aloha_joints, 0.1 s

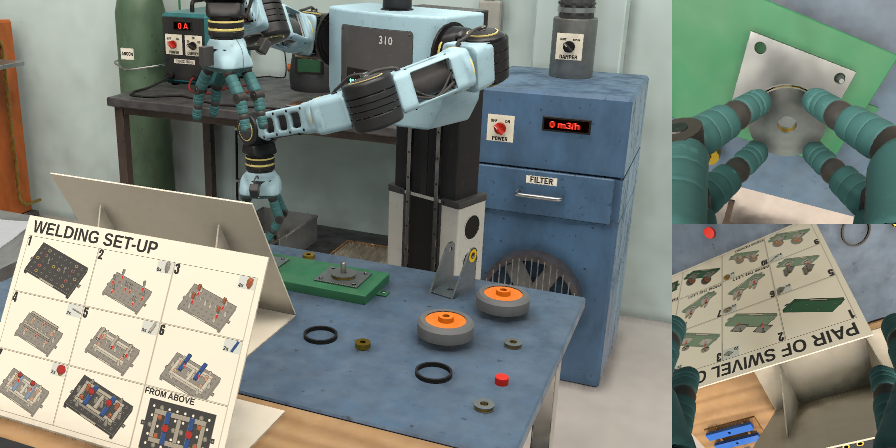R joints 101 -19 -62 24 -108 109 133, 549 54 1184, 0 0 -100, 0 100 0, 112, tips 19 -66 131, 19 66 131, -19 66 131, -19 -66 131. L joints 80 -3 -106 87 -100 74 43, 353 -95 891, 0 1 -100, 64 -77 -1, 18, tips 20 18 131, 19 -16 132, -19 -18 131, -19 21 131. Torso joints 769. Base. Camera 1463 1202 1495, -68 -66 -33, -70 71 1
[1.395, -0.052, -1.859, 1.519, -1.741, 1.296, 0.748, 0.16, 0.020, 0.018, 0.131, 0.019, -0.016, 0.132, -0.019, -0.018, 0.131, -0.019, 0.021, 0.131, 1.759, -0.339, -1.089, 0.414, -1.890, 1.900, 2.313, 1.00, 0.019, -0.066, 0.131, 0.019, 0.066, 0.131, -0.019, 0.066, 0.131, -0.019, -0.066, 0.131, 0.769, 0.000, 0.000, 0.000]

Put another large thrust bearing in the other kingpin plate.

[1.387, -0.060, -1.863, 1.510, -1.750, 1.285, 0.751, 0.03, 0.019, 0.005, 0.126, 0.019, 0.008, 0.122, -0.019, 0.001, 0.123, -0.019, 0.000, 0.123, 1.758, -0.337, -1.089, 0.417, -1.890, 1.900, 2.314, 1.00, 0.019, -0.066, 0.131, 0.019, 0.066, 0.131, -0.019, 0.066, 0.131, -0.019, -0.066, 0.131, 0.769, 0.000, 0.000, 0.000]
